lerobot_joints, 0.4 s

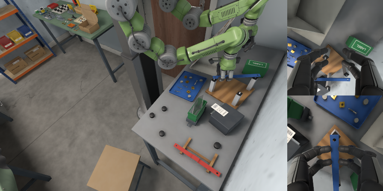R joints -36 13 19 80 122 146 32, 450 68 135, 0 0 -100, -58 81 0, 14, tips 19 -16 131, 18 15 131, -18 15 131, -18 -16 131. L joints 10 -22 66 73 108 162 -47, 445 262 200, 0 0 -100, 82 57 0, 36, tips 19 26 146, 18 -26 147, -18 -26 147, -18 26 147. Torso joints 809. Base. Camera 601 -597 817, -51 36 -78, 74 65 -18
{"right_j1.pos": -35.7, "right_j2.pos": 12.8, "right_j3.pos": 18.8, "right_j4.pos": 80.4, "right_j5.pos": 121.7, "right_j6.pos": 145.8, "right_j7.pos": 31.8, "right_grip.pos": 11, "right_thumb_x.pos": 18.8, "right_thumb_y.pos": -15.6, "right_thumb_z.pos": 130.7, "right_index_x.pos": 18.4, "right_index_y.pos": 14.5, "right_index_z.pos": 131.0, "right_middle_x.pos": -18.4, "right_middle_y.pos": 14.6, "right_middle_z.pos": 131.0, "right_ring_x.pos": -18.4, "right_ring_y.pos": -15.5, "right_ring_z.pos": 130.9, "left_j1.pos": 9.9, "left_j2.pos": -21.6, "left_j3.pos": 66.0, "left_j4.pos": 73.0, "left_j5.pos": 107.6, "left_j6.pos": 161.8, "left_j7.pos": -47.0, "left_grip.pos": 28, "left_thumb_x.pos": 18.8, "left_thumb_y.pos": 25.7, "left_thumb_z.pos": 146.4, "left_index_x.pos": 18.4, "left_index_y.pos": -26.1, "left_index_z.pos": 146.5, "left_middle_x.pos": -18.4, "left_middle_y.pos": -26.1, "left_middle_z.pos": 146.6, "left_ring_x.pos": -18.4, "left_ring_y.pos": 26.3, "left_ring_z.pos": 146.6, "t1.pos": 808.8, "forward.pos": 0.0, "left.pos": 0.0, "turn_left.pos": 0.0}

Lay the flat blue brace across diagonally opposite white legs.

{"right_j1.pos": -35.9, "right_j2.pos": 12.1, "right_j3.pos": 18.0, "right_j4.pos": 81.7, "right_j5.pos": 123.0, "right_j6.pos": 144.0, "right_j7.pos": 33.3, "right_grip.pos": 0, "right_thumb_x.pos": 18.1, "right_thumb_y.pos": -6.3, "right_thumb_z.pos": 124.8, "right_index_x.pos": 18.4, "right_index_y.pos": -2.6, "right_index_z.pos": 121.6, "right_middle_x.pos": -18.4, "right_middle_y.pos": -2.5, "right_middle_z.pos": 120.7, "right_ring_x.pos": -18.4, "right_ring_y.pos": 3.5, "right_ring_z.pos": 117.9, "left_j1.pos": 9.9, "left_j2.pos": -21.6, "left_j3.pos": 66.0, "left_j4.pos": 73.0, "left_j5.pos": 107.6, "left_j6.pos": 161.8, "left_j7.pos": -47.0, "left_grip.pos": 28, "left_thumb_x.pos": 18.8, "left_thumb_y.pos": 25.2, "left_thumb_z.pos": 146.5, "left_index_x.pos": 18.4, "left_index_y.pos": -26.6, "left_index_z.pos": 146.4, "left_middle_x.pos": -18.4, "left_middle_y.pos": -25.8, "left_middle_z.pos": 146.7, "left_ring_x.pos": -18.4, "left_ring_y.pos": 25.9, "left_ring_z.pos": 146.6, "t1.pos": 808.8, "forward.pos": 0.0, "left.pos": 0.0, "turn_left.pos": 0.0}
